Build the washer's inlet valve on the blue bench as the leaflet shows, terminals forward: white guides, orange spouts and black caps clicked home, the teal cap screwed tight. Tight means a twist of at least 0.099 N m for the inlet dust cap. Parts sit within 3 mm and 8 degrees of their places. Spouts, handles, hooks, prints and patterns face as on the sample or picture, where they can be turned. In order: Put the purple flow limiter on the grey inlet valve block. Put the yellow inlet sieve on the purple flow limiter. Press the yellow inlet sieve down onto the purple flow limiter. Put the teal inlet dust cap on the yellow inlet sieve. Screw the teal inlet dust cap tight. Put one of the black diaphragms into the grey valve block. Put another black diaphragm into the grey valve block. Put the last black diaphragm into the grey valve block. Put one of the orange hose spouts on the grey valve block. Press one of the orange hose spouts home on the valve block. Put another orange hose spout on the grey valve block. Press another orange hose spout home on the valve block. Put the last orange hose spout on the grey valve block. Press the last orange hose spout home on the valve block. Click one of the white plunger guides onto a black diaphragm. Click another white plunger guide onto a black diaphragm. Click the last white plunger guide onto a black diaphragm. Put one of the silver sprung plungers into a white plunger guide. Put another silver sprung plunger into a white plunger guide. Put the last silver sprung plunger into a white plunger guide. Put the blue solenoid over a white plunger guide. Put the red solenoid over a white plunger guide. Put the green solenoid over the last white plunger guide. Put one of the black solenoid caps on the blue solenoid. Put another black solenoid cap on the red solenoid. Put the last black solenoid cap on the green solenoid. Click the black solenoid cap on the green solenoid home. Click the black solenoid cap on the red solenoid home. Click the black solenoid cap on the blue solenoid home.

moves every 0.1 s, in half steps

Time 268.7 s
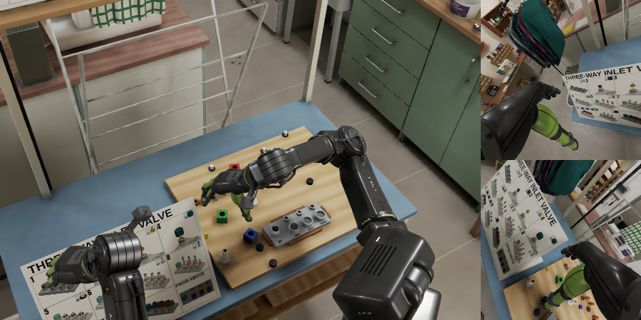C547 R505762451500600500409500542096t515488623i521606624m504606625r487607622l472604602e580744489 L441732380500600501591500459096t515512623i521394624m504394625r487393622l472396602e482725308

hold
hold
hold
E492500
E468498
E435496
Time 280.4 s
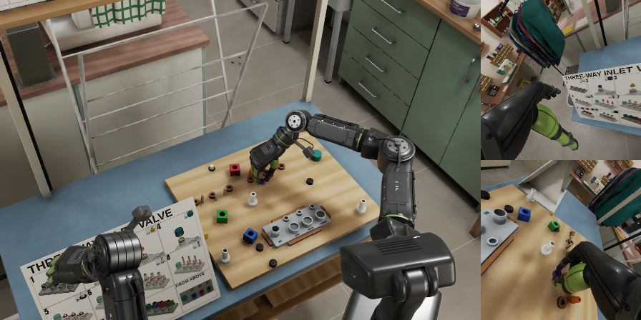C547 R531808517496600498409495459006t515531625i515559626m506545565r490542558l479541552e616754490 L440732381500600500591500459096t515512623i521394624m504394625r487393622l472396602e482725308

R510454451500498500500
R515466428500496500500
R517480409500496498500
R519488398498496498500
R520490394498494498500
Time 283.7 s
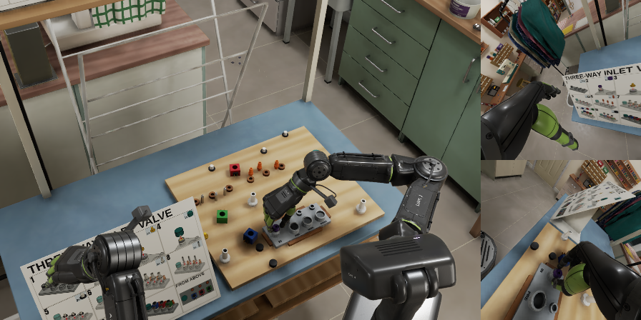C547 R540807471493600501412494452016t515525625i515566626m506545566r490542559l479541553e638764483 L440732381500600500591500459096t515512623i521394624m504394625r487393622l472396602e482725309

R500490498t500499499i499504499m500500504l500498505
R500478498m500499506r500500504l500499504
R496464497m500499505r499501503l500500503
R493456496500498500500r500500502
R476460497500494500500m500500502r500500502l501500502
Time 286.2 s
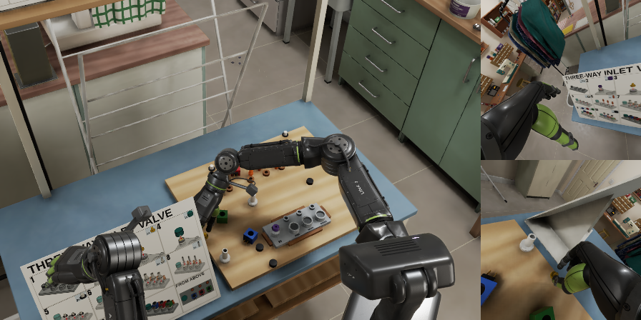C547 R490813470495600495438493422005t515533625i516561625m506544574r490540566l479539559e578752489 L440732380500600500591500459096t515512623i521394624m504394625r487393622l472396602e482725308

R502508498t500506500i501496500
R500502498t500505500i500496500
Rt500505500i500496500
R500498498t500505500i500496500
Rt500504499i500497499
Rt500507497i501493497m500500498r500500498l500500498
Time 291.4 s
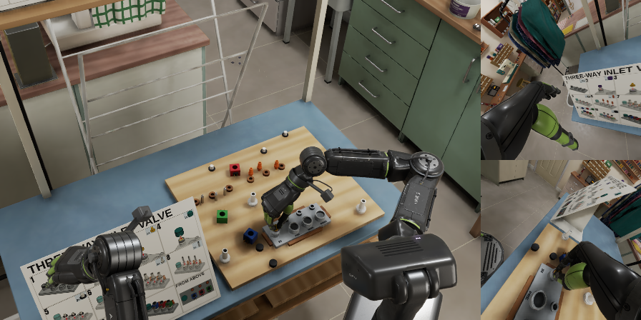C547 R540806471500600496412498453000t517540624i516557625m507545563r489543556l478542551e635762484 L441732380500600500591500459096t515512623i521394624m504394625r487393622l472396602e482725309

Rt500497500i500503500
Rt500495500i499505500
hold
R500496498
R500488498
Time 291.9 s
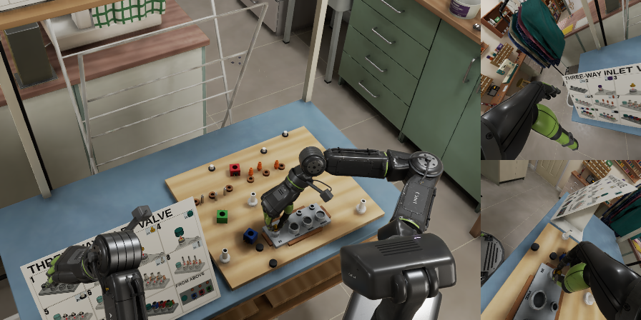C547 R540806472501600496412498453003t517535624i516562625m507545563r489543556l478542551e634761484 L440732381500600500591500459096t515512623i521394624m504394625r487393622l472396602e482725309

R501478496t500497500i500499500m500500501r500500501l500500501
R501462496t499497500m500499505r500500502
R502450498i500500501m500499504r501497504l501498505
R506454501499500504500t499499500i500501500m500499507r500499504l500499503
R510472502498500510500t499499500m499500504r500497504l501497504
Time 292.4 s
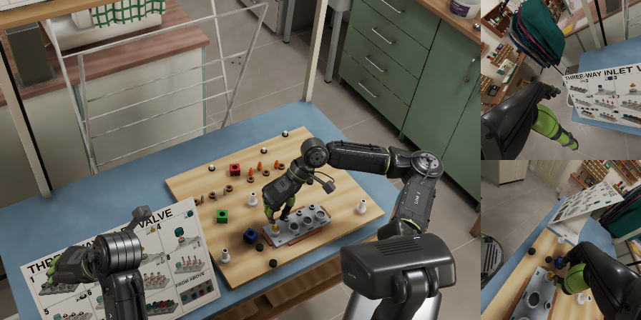C547 R541797472499600495412497453006t516532624i516562626m507544568r490541560l478540555e635761484 L440732380500600500591500459096t515512623i521394624m504394625r487393622l472396602e482725309

R514498503497500514500m499501504r500498503l501498503e528528483
R518522504497500516500m500500502r500499503l501499503
R516530503497500514500m500500502r500500502
R512528502498500512500m500500502r500500502
Rm500500502r500500502l500501501
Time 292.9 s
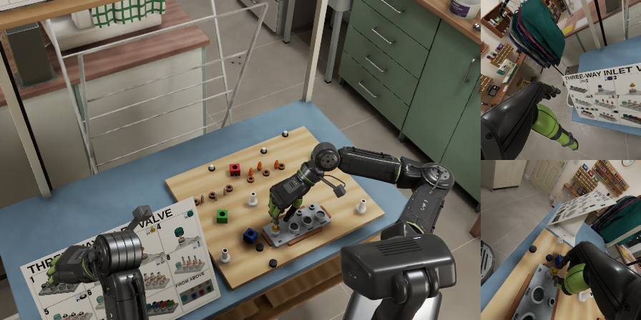C547 R544801473487599493413485453007t516532624i516563625m506544572r490539564l479539558e643768479 L441732381500600500591500459096t515512623i521394624m504394625r487393622l472396602e482725309

R500502498m500500502
Rr500501501l500500501
hold
hold
R502500498
R502504500
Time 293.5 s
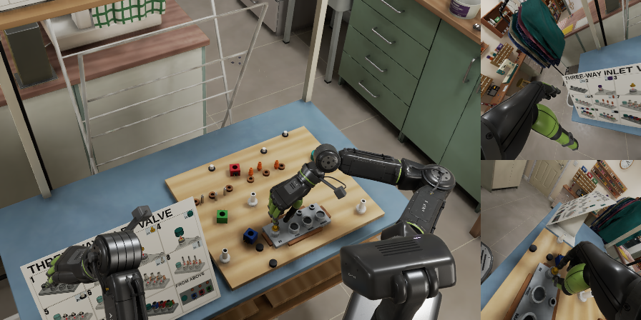C547 R544802473486599493413484453007t516532624i516563625m506544574r490540566l478539560e643768479 L441732381500600500591500459096t515512623i521394624m504394625r487393622l472396602e482725309

R502506500
R502508500
R502510498
R502512498
Ri499500501
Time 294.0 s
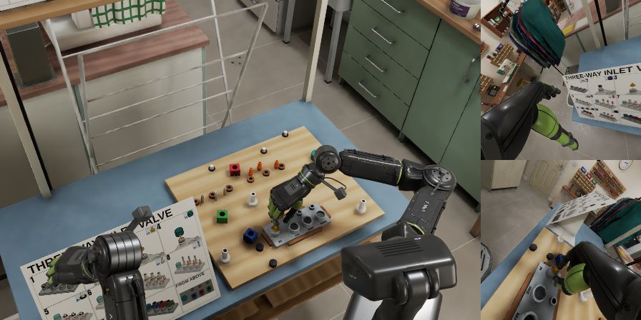C547 R544803474485599493413483453006t516532624i516561625m506544574r490540566l478539560e643768479 L441732380500600501591500459096t515512623i521394624m504394625r487393622l472396602e482725309

Ri499501501
hold
hold
R502512498i499503501
R500516498
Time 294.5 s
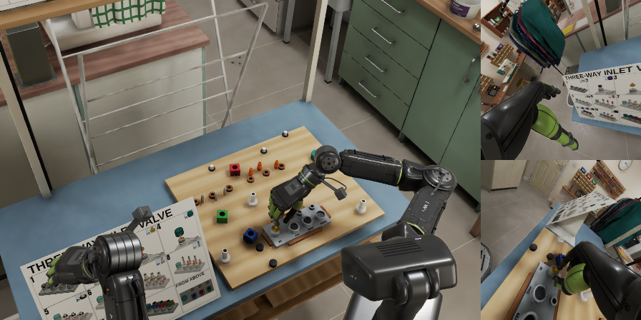C547 R544803474485599493413483453006t516531624i516560625m506544574r490540566l478539560e643768479 L441732380500600501591500459096t515512623i521394624m504394625r487393622l472396602e482725309

R500518498i499504501
R500518498
Ri499505502
hold
Ri499505502
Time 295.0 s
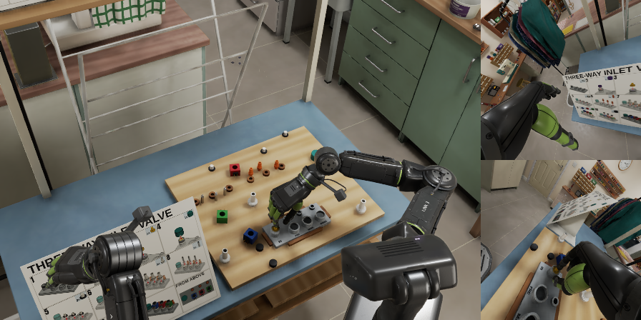C547 R544804473485599493413483453006t516531624i515561625m506544574r490540566l478539560e643768479 L441732380500600501591500459096t515512623i521394624m504394625r487393622l472396602e482725309

R502514500
hold
R500516500i499505501
R500520498
R502522498i499505500
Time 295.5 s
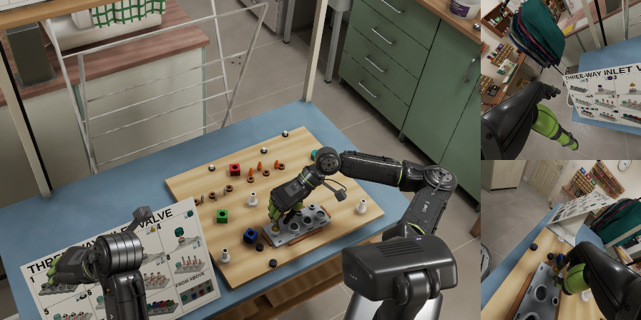C547 R544804473484598493413482453006t516531624i515561626m506544574r490540566l478539560e644768479 L441732380500600501591500459096t515512623i521394624m504394625r487393622l472396602e482725309

R502524498i499506500
R502524498
hold
Ri499505502
hold
R502520498
R502512498
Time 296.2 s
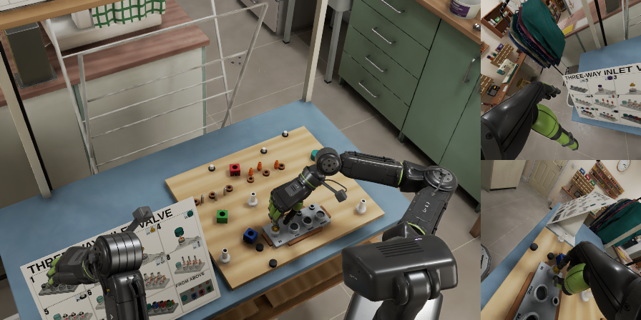C547 R544804473484598493413482453007t516531624i515562625m506544574r490540566l478539560e644768478 L441732380500600501591500459096t515512623i521394624m504394625r487393622l472396602e482725309

R500504498
R498494498i499504502
R498484498
R500476498i500499500
R504476501500502500500i501496499
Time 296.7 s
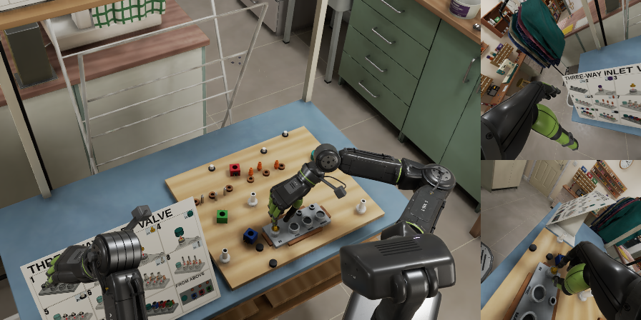C547 R544801474486599493413484453008t516531624i515566627m506544574r490540566l478539560e643768479 L440732381500600500591500459096t515512623i521394624m504394625r487393622l472396602e482725309

R509476514500504498500i501496498
R516478532500506498500t499494501i500503499e503508496
R526486554500508498500t500486500i500513499e503514495
R534496574501510496500t500487500
R539506588501512494500
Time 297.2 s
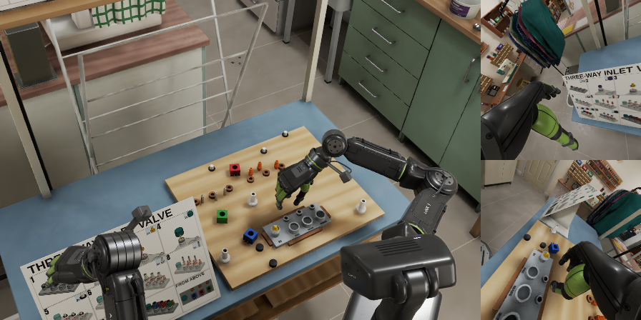C547 R550799488488599494410486460025t515519624i515575625m506544574r490540566l478539560e644770478 L440732381500600500591500459096t515512623i521394624m504394625r487393622l472396602e482725309

R542510592501514494500
R544512595503514495500
R543514597503514495500e495500503
R543512597503514495500e488500508
R543512597503514495500
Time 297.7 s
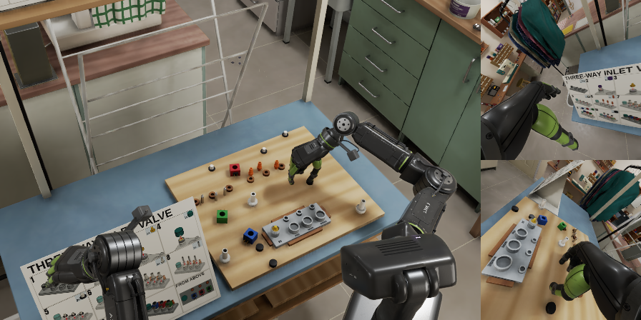C547 R562803515492600496404491472028t515517624i515576625m506544574r490540566l478539560e644769478 L441732381500600500591500459096t515512623i521394624m504394625r487393622l472396602e482725309

R543514597503514495500
R544514595503514495500
R544512595503516495500
R542512594503516495500
R538510585503512496500
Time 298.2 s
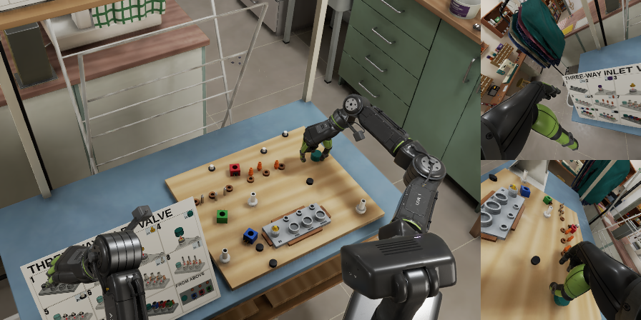C547 R573807541495600498401495485028t515517624i515576625m506544574r490540566l478539560e636763483 L441732381500600500591500459096t515512623i521394624m504394625r487393622l472396602e482725308

R532508572503510496500
R524506550503508496500
R516502530502506498500
R507498514
hold
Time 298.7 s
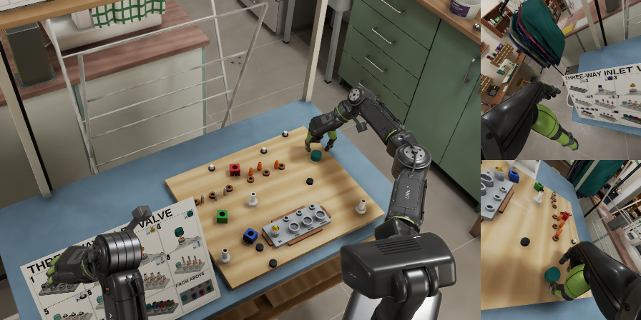C547 R578808552497600499401497490028t515517624i515576625m506544574r490540566l478539560e627758488 L441732381500600500591500459096t515512623i521394624m504394625r487393622l472396602e482725308

hold
hold
R501500496
R501504496
R501508496
R499512496
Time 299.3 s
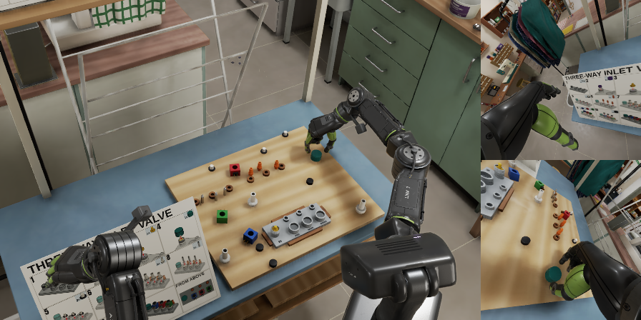C547 R577810552497600499401497490028t515517624i515576625m506544574r490540566l478539560e627758488 L441732381500600500591500459096t515512623i521394624m504394625r487393622l472396602e482725308

R499518496
R501518496t500505500i500496500
R500512498
R500508498t500505500i500496500
Rt500504500i500496500
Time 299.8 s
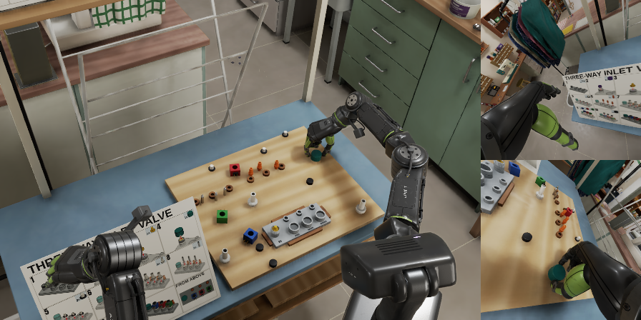C547 R577815552497600499401497490021t515523624i515572625m506544574r490540566l478539560e626758488 L441732381500600500591500459096t515512623i521394624m504394625r487393622l472396602e482725308

hold
Rt500503500i500497500
Rt500503500i500497500
Rt500501500i500499500
Rt500506499i500494499m500500498r500500498l501500499
Rt500511497i501488497m500500497r500500497l501500497
Rt501513497i502487497m500500497
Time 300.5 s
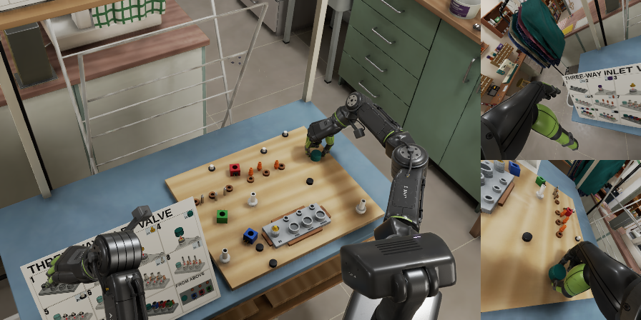C547 R577815552497600499401497490016t515526624i515569625m506544572r490540564l479539558e626758488 L441732381500600500591500459096t515512623i521394624m504394625r487393622l472396602e482725308

Rt501514497i502486497m500500497r500500497l501500497
Rm500500497r500500497l501501497
Rm500500497
Rm500500497r500500497l500500498
R501496496m500500497l500500498
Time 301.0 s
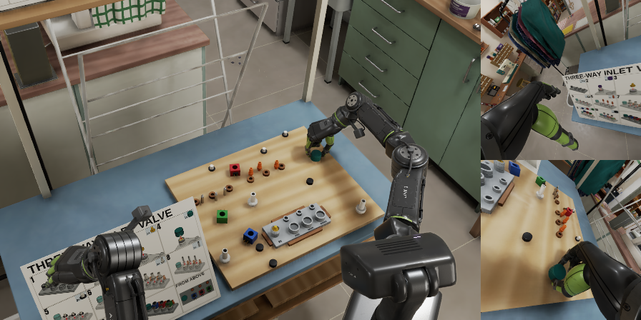C547 R577815552497600499401497490015t515526624i516569625m506544567r490540560l479540554e626758488 L441732381500600500591500459096t515512623i521394624m504394625r487393622l472396602e482725308

Rm500500497r500501497l500500498
hold
R501496496m500500497l500501499
hold
Rm500501498r499501499l500501499
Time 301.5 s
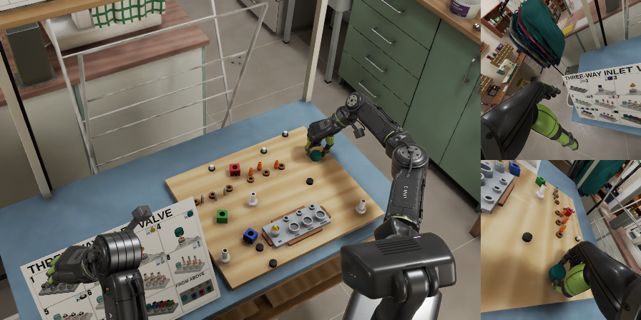C547 R577815552497600499401497490015t515526624i516569625m506544563r490541557l479541552e626758488 L441732381500600500591500459096t515512623i521394624m504394625r487393622l472396602e482725308

R501492496
R501484496
R498472491t502514497r500501499l500501499
R493460482500496500500
R485456464500490500500
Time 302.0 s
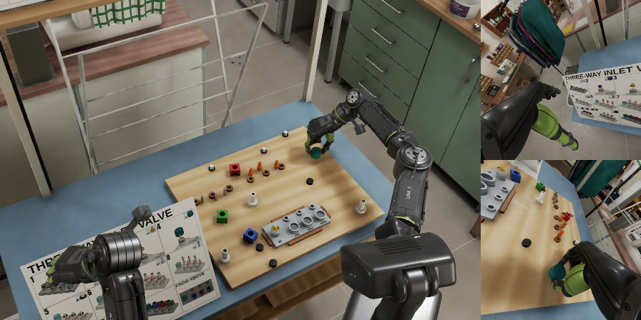C547 R576808549497600499401497488016t516526624i516569625m506545563r490542556l478542551e628758487 L441732381500600500591500459096t515512623i521394624m504394625r487393622l472396602e482725308

R477458444500486500500
R469464424500482498500
R461474410500476498500
R455478401500474500500
R454480397498474500500
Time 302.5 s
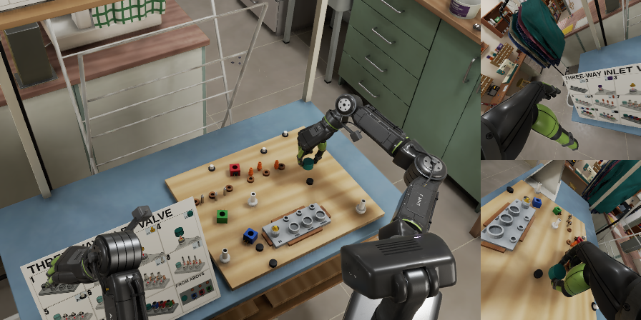C547 R566801528498600500405498469016t516526624i516569625m506545563r490542556l478542551e637762483 L441732380500600500591500459096t515512623i521394624m504394625r487393622l472396602e482725308

R454482397498474500500e509510494
R455482399498472500500e503512496
R455480399498472500500e498502502
R454480397498472500500e491496504
R454482397498474500500e488490508
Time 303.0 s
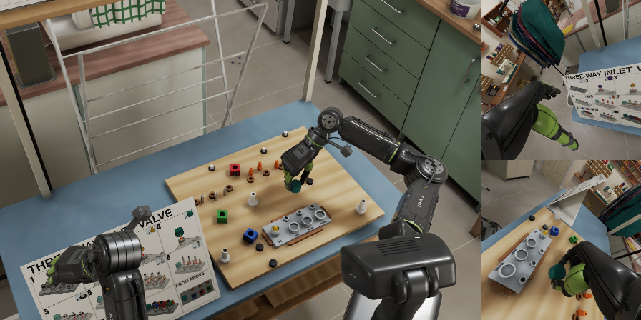C547 R554797501500600499416499446016t516526624i516569625m506545563r490542556l478542551e637764483 L441732381500600500591500459096t515512623i521394624m504394625r487393622l472396602e482725309

R454480399498474502500
R455482401498474502500
R457482401498474500500
R461490412498476500500
R470504428498482500500
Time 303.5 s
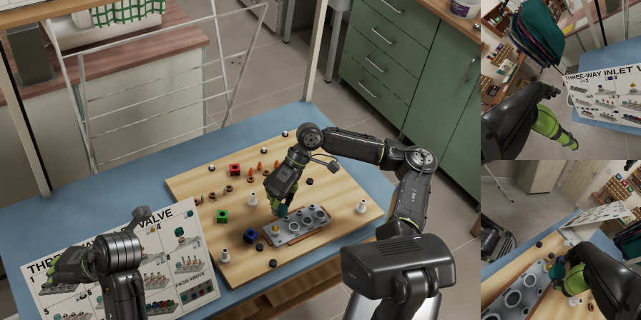C547 R542794476501600498431499428016t516526624i516569625m506545563r490542556l478542551e630758486 L440732380500600500591500459096t515512623i521394624m504394625r487393622l472396602e482725309

R479518451498488502500
R490528471500492502500
R497528487
R501520494
R502510498
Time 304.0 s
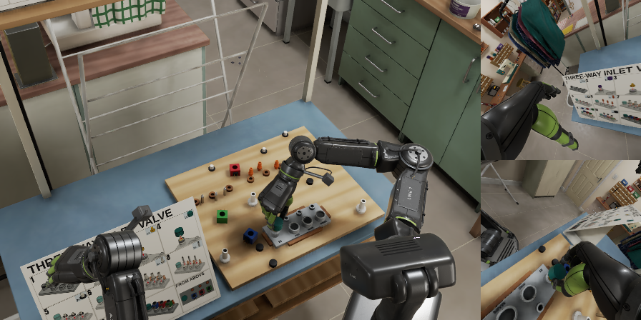C547 R540800471500600498434499425016t516526624i516569625m506545563r490542556l478542551e627757487 L441732381500600500591500459096t515512623i521394624m504394625r487393622l472396602e482725309

R502504498
R500500498
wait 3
R500498498
R500500498
R502504500
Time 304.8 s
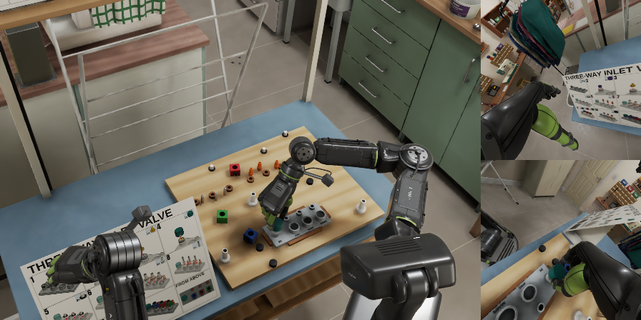C547 R540801471500600498434498425016t516526624i516569625m506545563r490542556l478542551e627758487 L441732381500600500591500459096t515512623i521394624m504394625r487393622l472396602e482725309

R502506500500500502500
R502506500
R502506500500500502500
R500508500500500502500
R500508500
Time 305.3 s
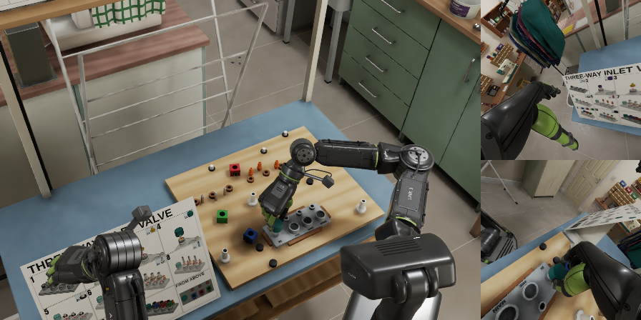C547 R540804472499600497434497425016t516526624i516569625m506545563r490542556l478542551e628758487 L441732381500600500591500459096t515512623i521394624m504394625r487393622l472396602e482725309

R500506498
R500504498
hold
hold
hold
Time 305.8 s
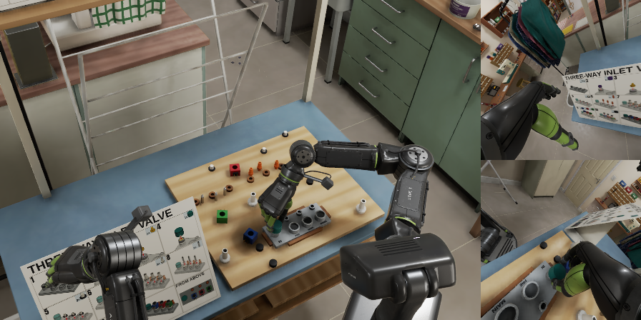C547 R540805472499600497434497425016t516526624i516569625m506545563r490542556l478542551e628758487 L441732381500600500591500459096t515512623i521394624m504394625r487393622l472396602e482725309

R501498496500514500500
R503500496500530500500
R502500498502554500500
R502500498502574500500e550530474
R504500499502584500500
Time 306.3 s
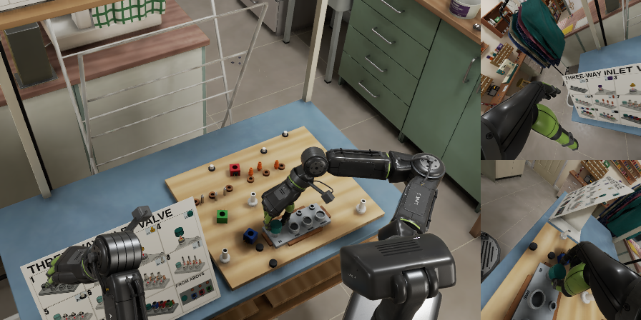C547 R540805472498600498408497461016t516526624i516569625m506545563r490542556l478542551e636762484 L441732380500600501591500459096t515512623i521394624m504394625r487393622l472396602e482725309

R504500499502588500500t502512497i501487497r500501500
R503502496500586500500
R503500496500580502500
R502500498502562502500
R500500498502542500500
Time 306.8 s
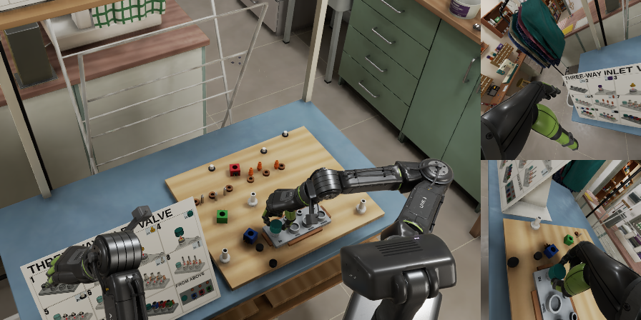C547 R540806472496600501404496527016t516526624i515569625m506545563r490543556l478542551e641764481 L440732380500600500591500459096t515512623i521394624m504394625r487393622l472396602e482725309

R500500498500520500500
hold
hold
R502500498500498498500t500510498i501491498
Rt500503499i500497499
Rt500499500i500501500
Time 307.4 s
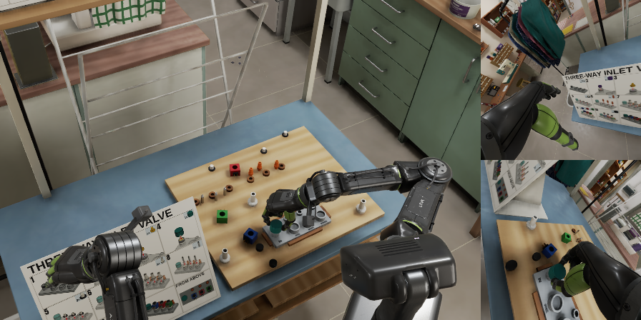C547 R540806472496600501405496532017t516525624i515570625m506545563r490543556l478542551e640764481 L440732380500600500591500459096t515512623i521394624m504394625r487393622l472396602e482725309

Rt500497500i500503500
Rt500495500i500505500
R500498498500496500500t499493500i500506500m500499505r500498503l500498504
R500496498500484500500t499495500i500503500m500499506r500497504l500499503
R501496496500470500500m500500506r500498506l501498506e505508495
R501498496500446500500m500500506l501500503
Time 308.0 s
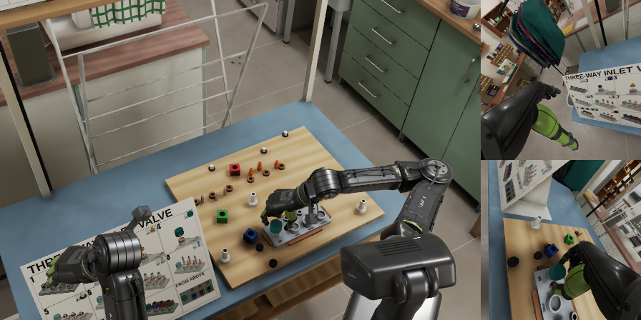C547 R540806472497600500402497521026t515518624i515576625m506544568r490540560l478540554e641764481 L440732381500600500591500459096t515512623i521394624m504394625r487393622l472396602e482725309

R498496498500424500500m500500505l500500503
R498496498500412500500m500500504r500500502l500500502
R499496496500408500500r500500502
R501496496498404500500r500500502
R501494494498394500500r500500502l500500501
